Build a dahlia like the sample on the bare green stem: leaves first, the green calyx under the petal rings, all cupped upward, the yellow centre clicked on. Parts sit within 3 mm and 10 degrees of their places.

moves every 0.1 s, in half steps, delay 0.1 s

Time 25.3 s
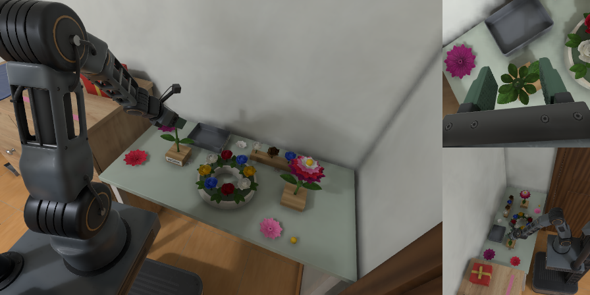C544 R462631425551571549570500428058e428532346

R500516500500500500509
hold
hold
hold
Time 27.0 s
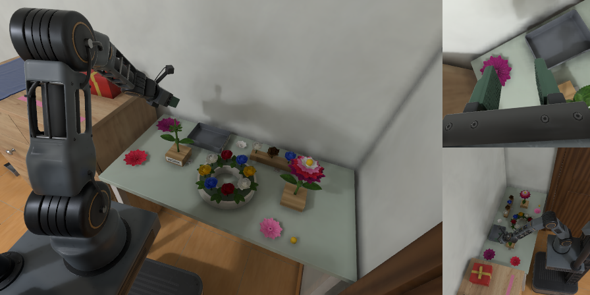C544 R453627453546567559576504435047e426538357

R468568578496492499500
R472576569494492501500
R476588557493494500500
R480594547493496500500
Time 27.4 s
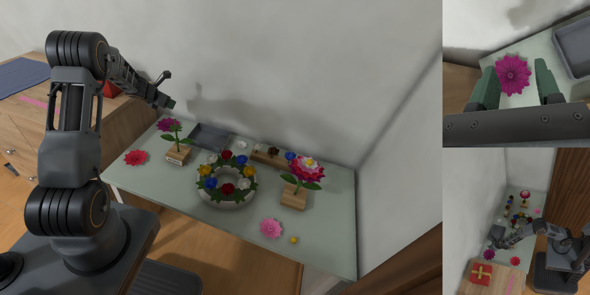C544 R446640468543569559580502440047e424551373

R483592540
R489584532
R493564522
R495542516
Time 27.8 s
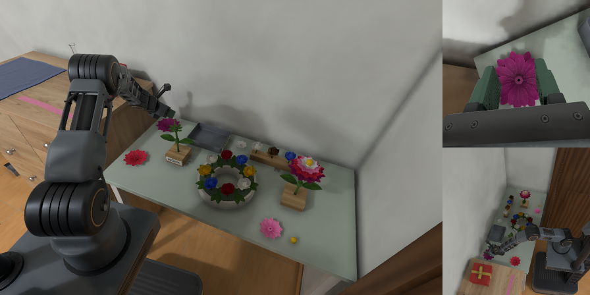C544 R443661477542571557581500441047e422568385

R500520507
hold
hold
R500500500
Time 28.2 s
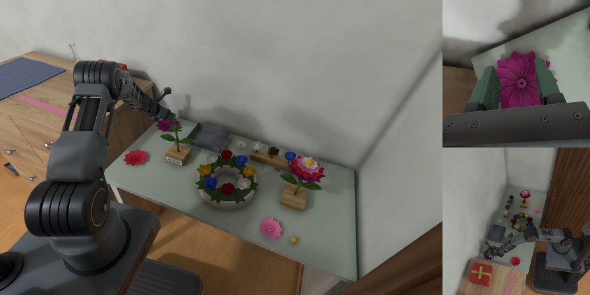C544 R442665479542571557581500441047e422573388

R500502500500498500473
R500512500
R501524498
R500530497
R500528497
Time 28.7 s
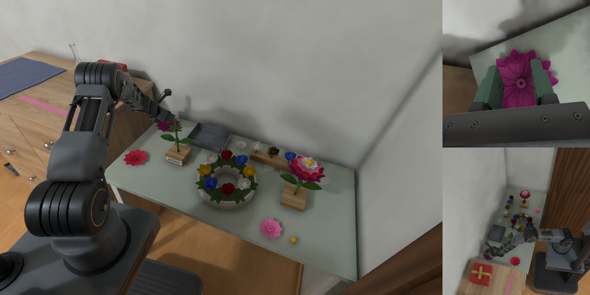C544 R442667479541571558581500442039e422574388

R500522500
R500520500
R501518498
R501514498
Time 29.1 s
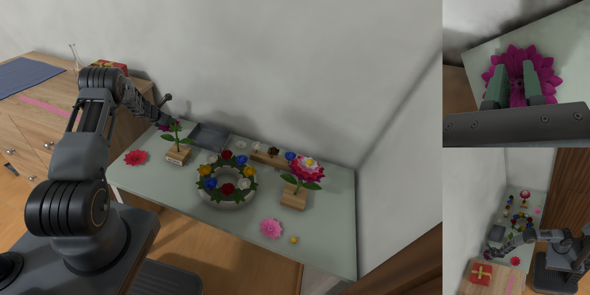C544 R442673479541571557581500442020e422578390

R500508500
hold
R500502500500500500492
hold
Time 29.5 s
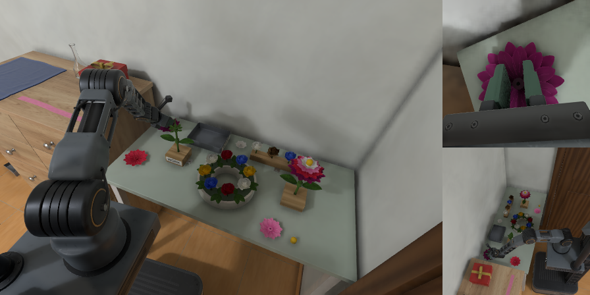C544 R442675479541570558581500442020e422579390

hold
hold
hold
hold
R503484492500500500497
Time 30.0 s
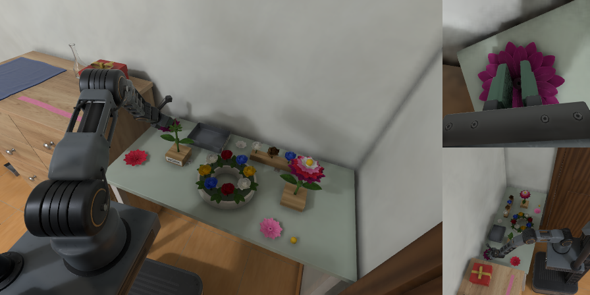C544 R442675479542570558581500442015e422579390

R505462484
R508434476
R511418468
R512408464
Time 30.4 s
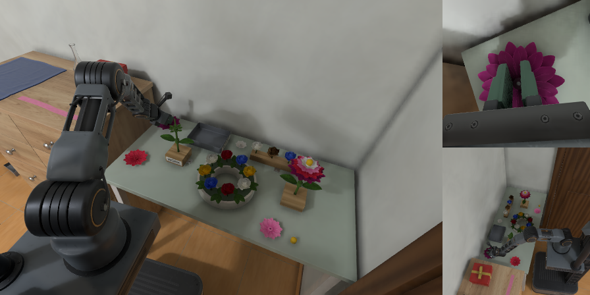C544 R443667475541570558581500442015e423571387

R511402461
R512400464503502500500
R515398466506504499500
R518398469507506500500
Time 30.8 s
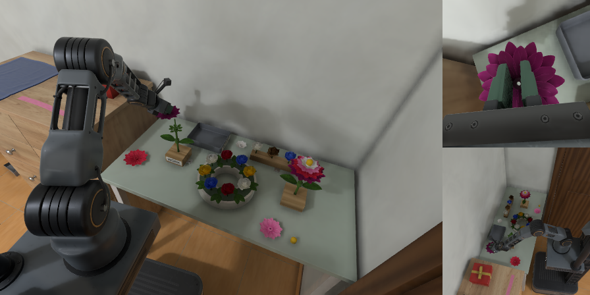C544 R446649468542570558581500442015e424554376

R520400465509506502500
R524404458510506500500
R525410449508508499500
R527424436506510499500
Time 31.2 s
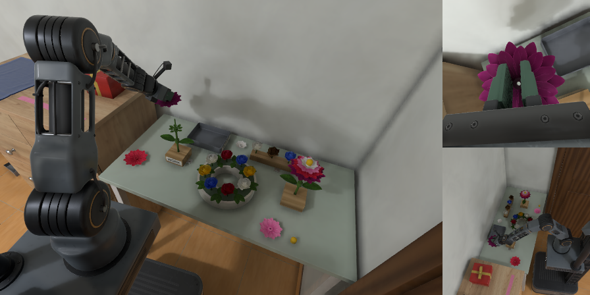C544 R450624459544566561578505438015e425540361

R532446422500510500500
R535476409494510501500
R532504402489510502500
R526528410486510502500
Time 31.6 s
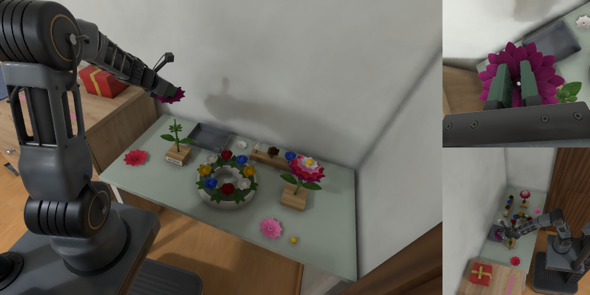C544 R457612442548565558574506433015e426531343

R523540425486508502500
R515540452490506500500
R508534476
R502522491
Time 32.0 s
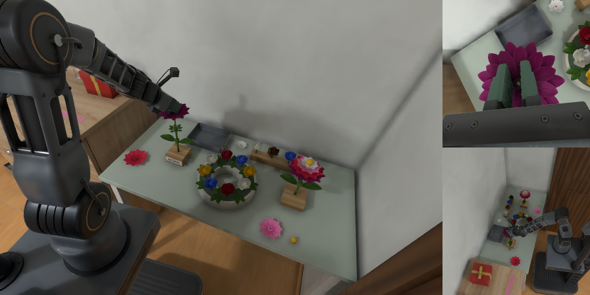C544 R462619426551570550570500428015e426529337

hold
hold
hold
hold
R500504500
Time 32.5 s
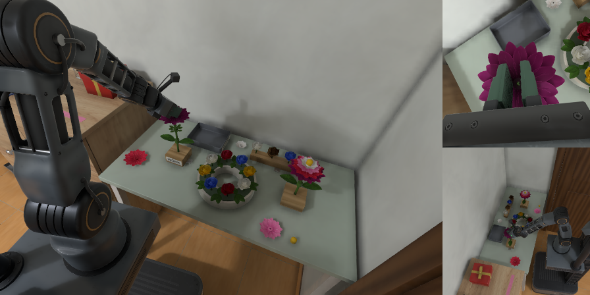C544 R462621425551570549569500428015e427530338

R500508500
R500510500
R501510498
R501512498
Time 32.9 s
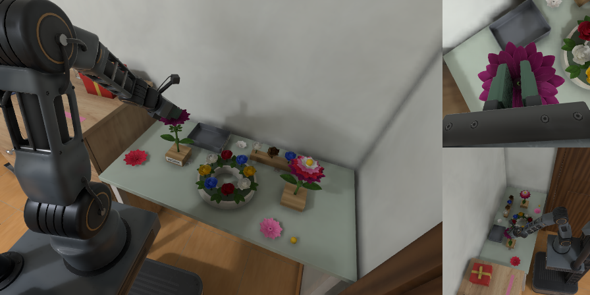C544 R462623425551570549570500428015e427530339

R500510500
hold
R500502500
hold
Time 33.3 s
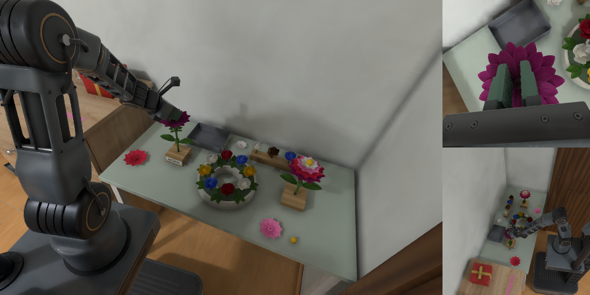C544 R462625425551571549569500428015e427530340

hold
R500516500
R500534500
R499540502
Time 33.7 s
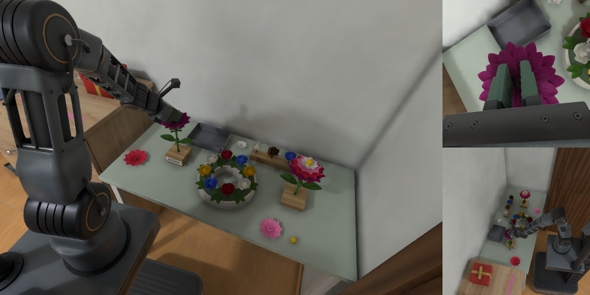C544 R462627425551571549569500428015e427531341

R500534500500500500507
R500520500
hold
R500500500
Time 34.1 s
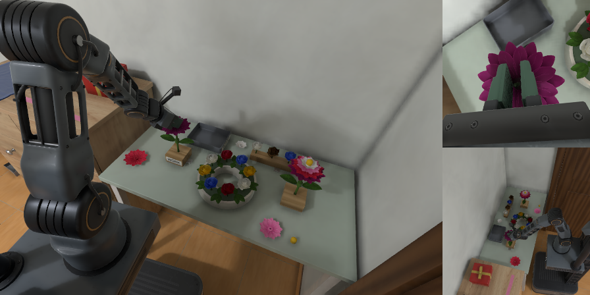C544 R462634425551571549569500428015e428533347

hold
hold
hold
hold
R490488490
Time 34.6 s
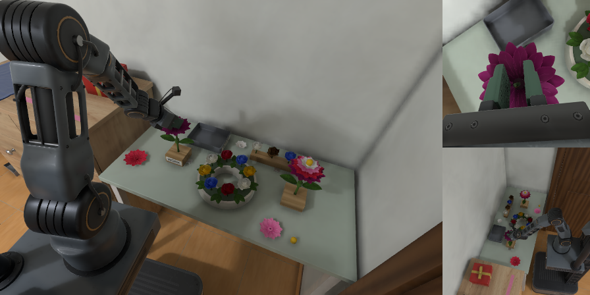C544 R462633425551571549569500428022e428533347

R475476479500498500504
R455464477504496501500
R435460484510492500511
R417480498510488500500
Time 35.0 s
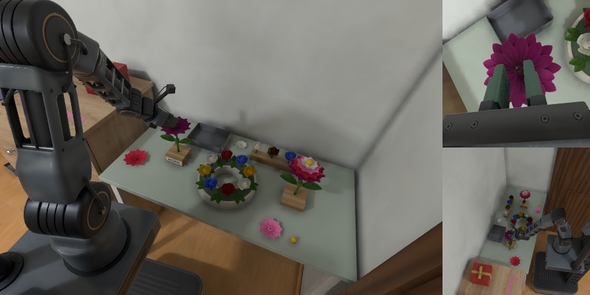C544 R456629422550570551571501429022e426530340

R407508511506484502512
R409534520503486502500
R417552518502490501505
R428570510497492500500
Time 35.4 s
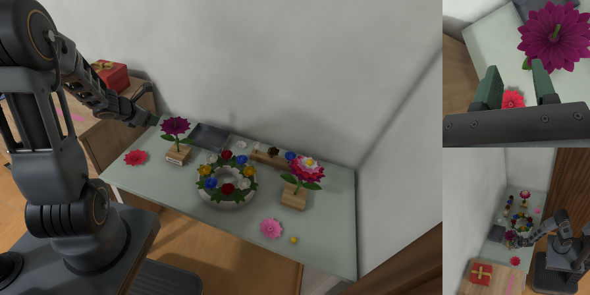C544 R437629423544567559577505437041e421530339

R442582502494494501500
R453588493491494498500
R461592489490496497500
R470586490
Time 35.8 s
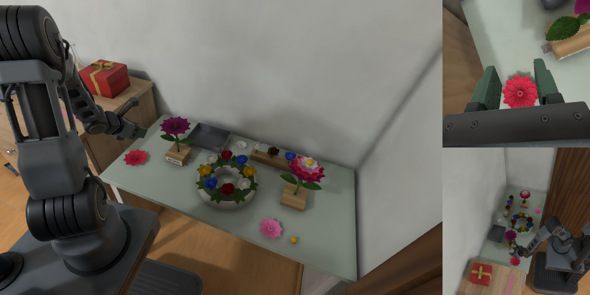C544 R424646424542569559580502440046e413537355

R475576494
R482558497500498500500
R487538498
R494518498
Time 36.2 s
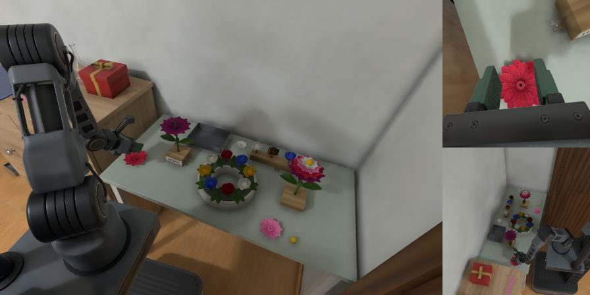C544 R418663422542570557581500441046e406548367

hold
hold
R501516498499500502475
R500532497
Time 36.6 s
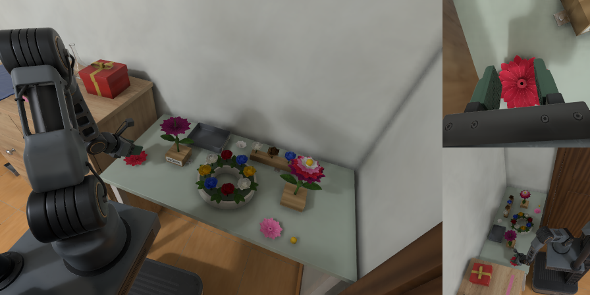C544 R417665422542570558581500441046e405549368

R501534498
R501530498
R501524498
R498520499
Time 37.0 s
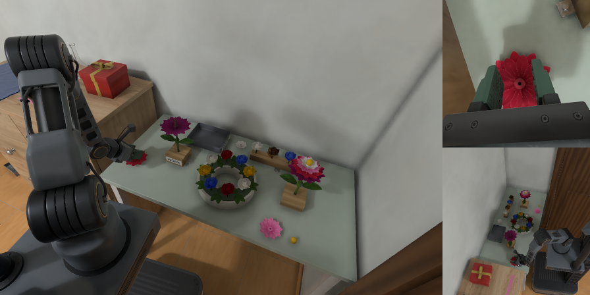C544 R417672421541571557581500441036e403555373

hold
R500502500
R500502500500500500492
hold
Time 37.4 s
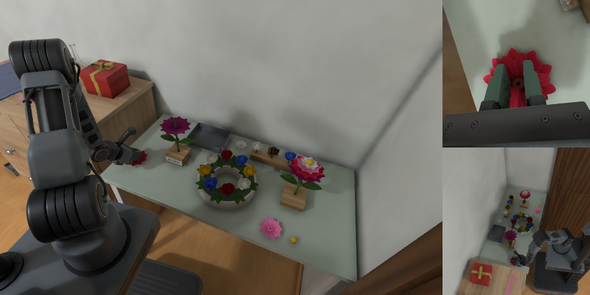C544 R417675421541571557581500441021e402557374

hold
hold
hold
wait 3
R502484501
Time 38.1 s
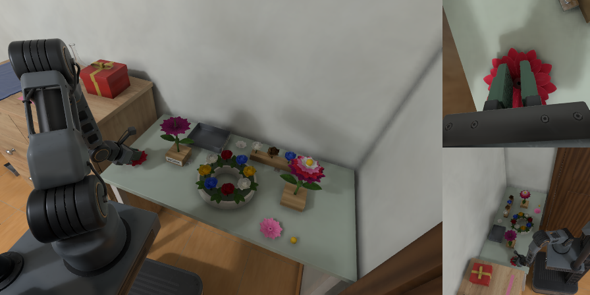C544 R417675421541571557581500441014e402557374

R502462501
R500438500
R500420500
R499408504502500501500
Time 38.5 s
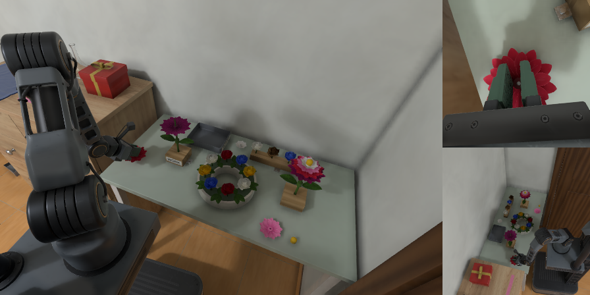C544 R417667421541571557581500441014e404550369

R500404507504500501500
R505402511507498500500
R512402514509498502500
R528406513508500503500
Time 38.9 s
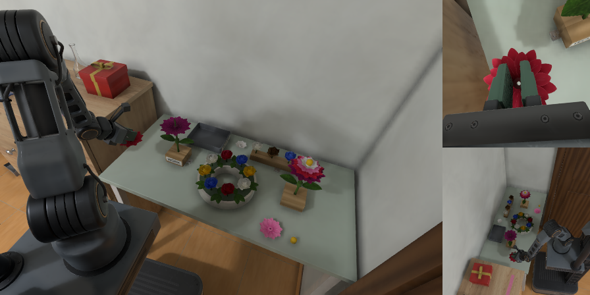C544 R417646423540569560582502442014e410537354

R543412509504502501500
R558424505501504498500
R572436500498508499500
R584450497497510498500
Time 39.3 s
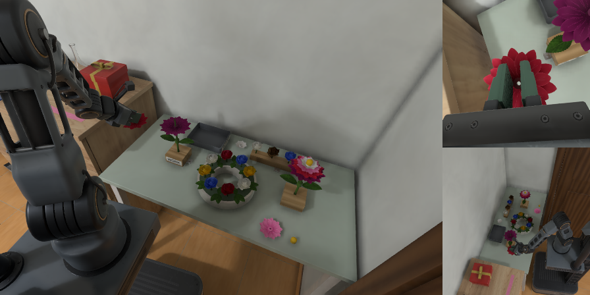C544 R426627425541567562581505441014e418530339

R592462496496512499500
R597472497496514499500
R594478497496514499500
R584494497494514498500
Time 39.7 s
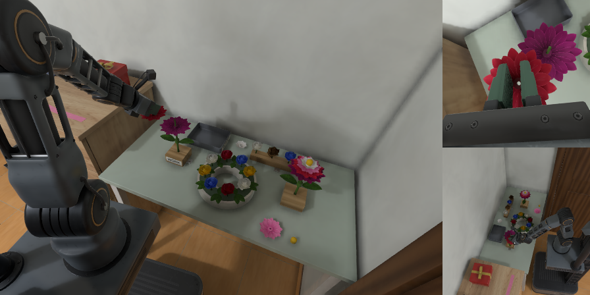C544 R443618424545569557576504435014e423528332

R570512499494512498500
R545524506496508499500
R521524508
R506514505
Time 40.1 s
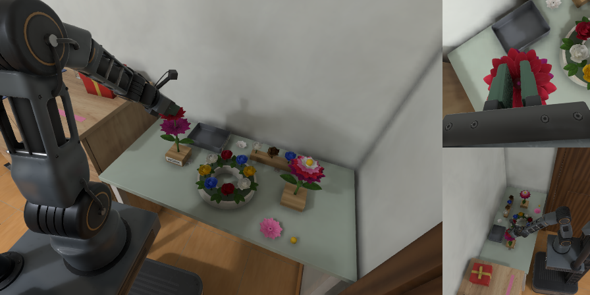C544 R460618424550571550570500429014e426529335

hold
hold
hold
R499506502
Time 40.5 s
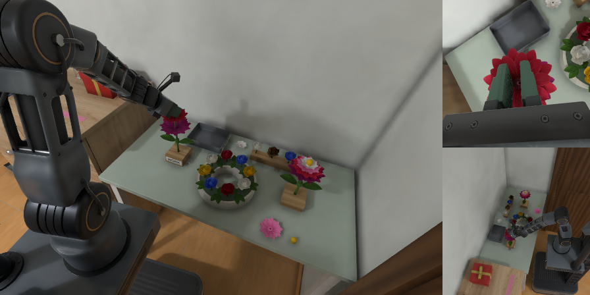C544 R462621425551571549569500428014e427529337

R499510502
R500510500
R500510500
R500510500
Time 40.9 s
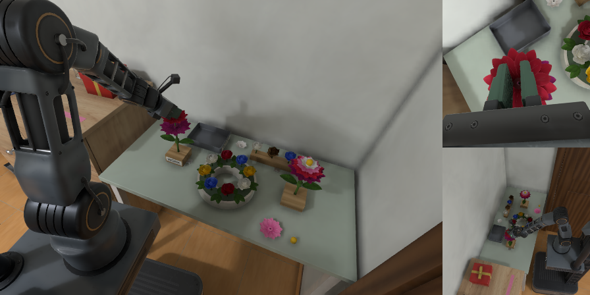C544 R462623425551571549569500428014e427530338

R500510500
hold
R500502500
hold
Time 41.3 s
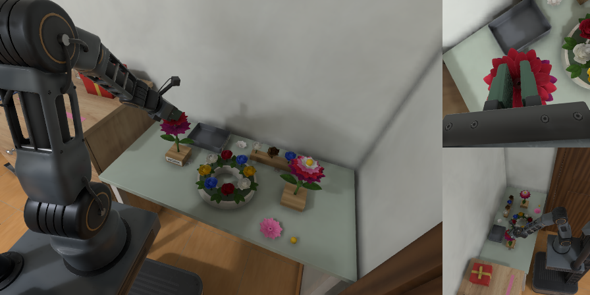C544 R462624425551571549570500428014e427530340

R500500500
R500502500
R500512500
R500524500
R500528500
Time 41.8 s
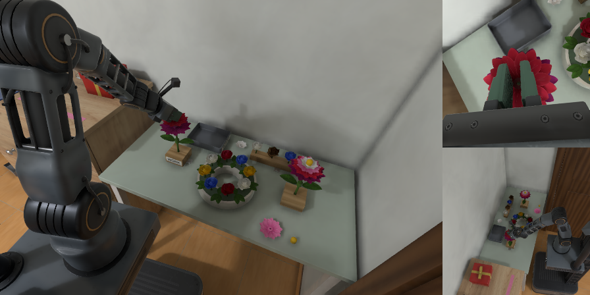C544 R462626425551571549569500428014e427531341

R501526498500500500508
R501516498
R500504500
hold
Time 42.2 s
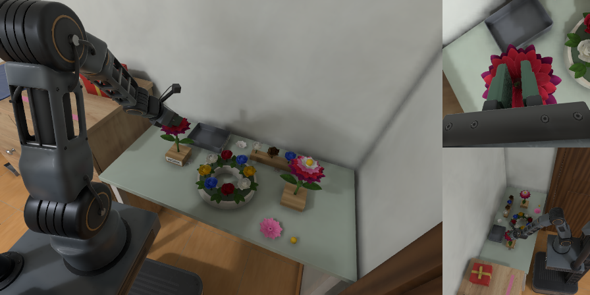C544 R462631425551571549569500428016e428532345

hold
hold
R500482500
R503462500
R512442497504498498500
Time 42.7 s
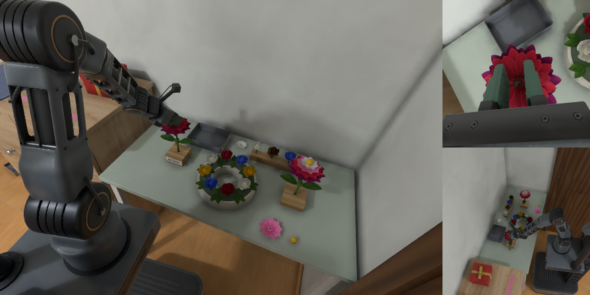C544 R462629425551571549569500428022e427531343

R528434489505498496504
R558460461500498497500
R585498436488500499517
R598526431484500501500
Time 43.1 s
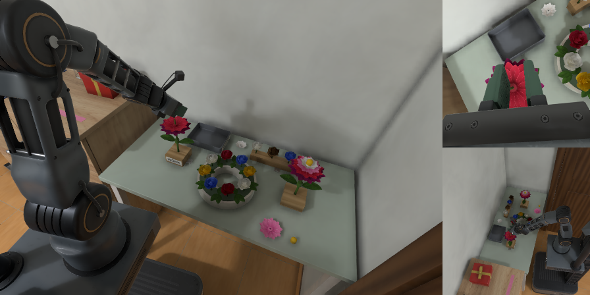C544 R469618421551569551570500429022e427528333

R600538435483498503520
R602546439485500507500
R604546443491502508515
R604542443497506510500
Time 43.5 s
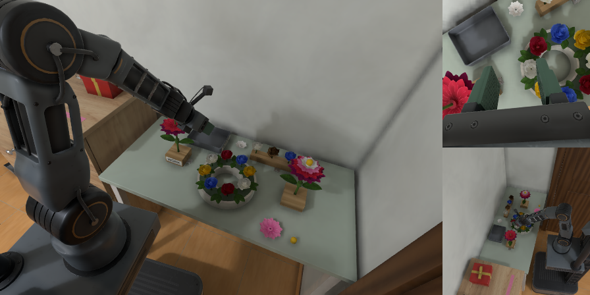C544 R490626406549576543571494430051e434529333

R604536440503510512515
R598534431508512513500
R594532423509510512514
R584530413508504506500
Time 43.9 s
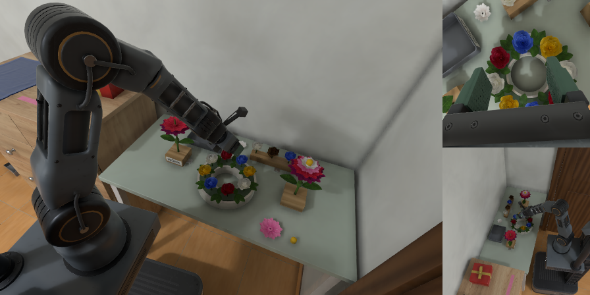C544 R513634392544580541567502426075e446532335

R573528404508500503500
R563526397507492498500
R558526394504486491500
R557528395502484487500
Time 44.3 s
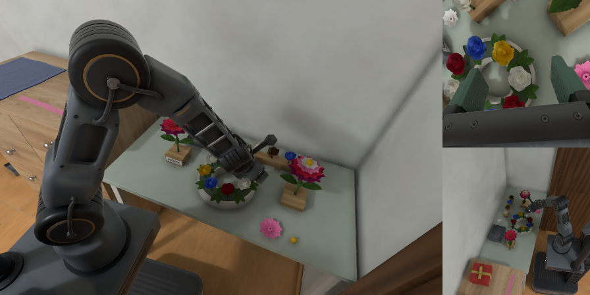C544 R529641371541578547568508427086e458536329

R559534399502482484500
R561548411503482482500
R556562430502484487500
R535572459500490493500
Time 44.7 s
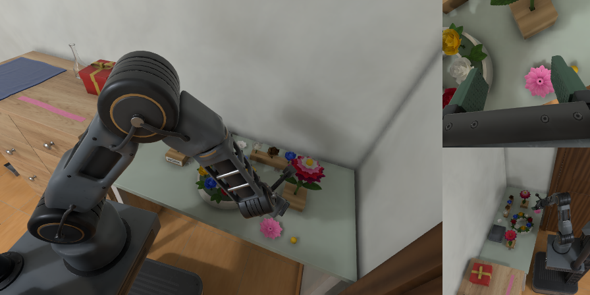C544 R540647352542573554577503436086e472543319

R511570485500496497500
R501554498
R499534502
R499516502500500500500
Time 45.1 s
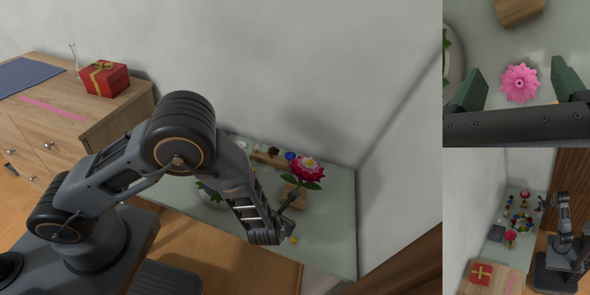C544 R547663344542571557581500441086e483554316

hold
hold
hold
R497514500
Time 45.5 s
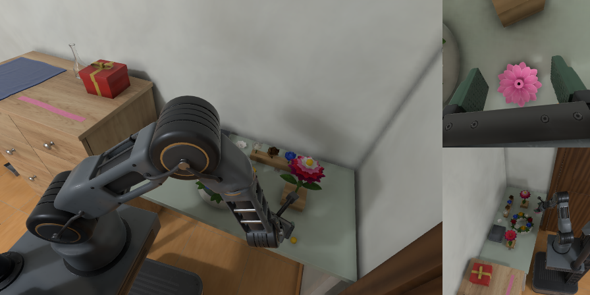C544 R546665344542571557581500441086e485556316

R494530501
R496534502
R497530500
R498524499
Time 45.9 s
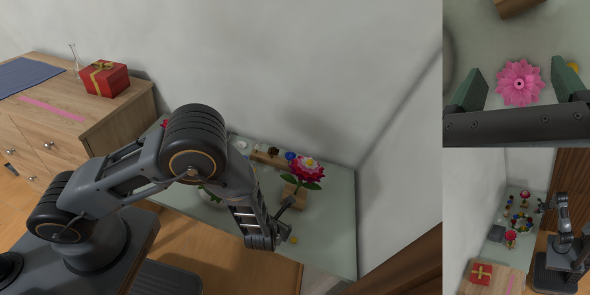C544 R546670344542571557581500441086e487559316

R498520499
hold
hold
hold
